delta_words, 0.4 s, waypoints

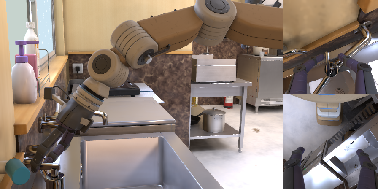R 376 42 1099, 0 100 0, -57 0 -82, 126, tips 0 -74 146, 0 74 147. L -199 267 595, -57 81 -15, 13 27 95, 32, tips 0 26 145, 0 -23 145. Camera 1250, 0 20 98, 100 -1 0

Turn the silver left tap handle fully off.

R right 0 L right 3 down 1 away 19 tipaway 1 cw 6 tipright 3 open 8t500503501i500495501
